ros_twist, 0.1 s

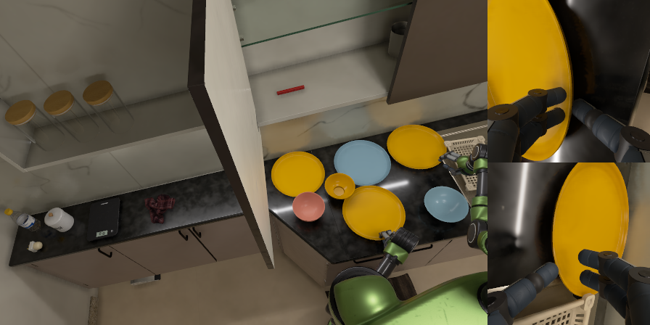R 687 -426 72, 67 27 -69, 64 26 72, 20, tips 0 -19 145, 12 18 146, -12 18 146. L 404 -60 22, 62 3 -78, -78 -3 -62, 5, tips 0 11 146, 12 -11 147, -12 -10 147. Base. Camera -32 356 1474, 56 8 -83, -12 -98 -18

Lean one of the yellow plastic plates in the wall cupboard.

right_twist: {linear: {x: 0.000, y: 0.000, z: 0.000}, angular: {x: 0.00, y: 0.00, z: 0.00}}
right_gripper: {position: 0.020}
right_thumb: {thumb_x: 0.000, thumb_y: 0.000, thumb_z: 0.000}
right_index: {index_x: 0.000, index_y: 0.000, index_z: 0.000}
right_middle: {middle_x: 0.000, middle_y: 0.000, middle_z: 0.000}
left_twist: {linear: {x: -0.001, y: 0.000, z: -0.006}, angular: {x: 0.00, y: 0.00, z: 0.00}}
left_gripper: {position: 0.000}
left_thumb: {thumb_x: 0.000, thumb_y: 0.000, thumb_z: 0.000}
left_index: {index_x: 0.000, index_y: 0.009, index_z: -0.009}
left_middle: {middle_x: 0.000, middle_y: -0.012, middle_z: -0.007}
cmd_vel: {linear: {x: 0.000, y: 0.000}, angular: {z: 0.00}}
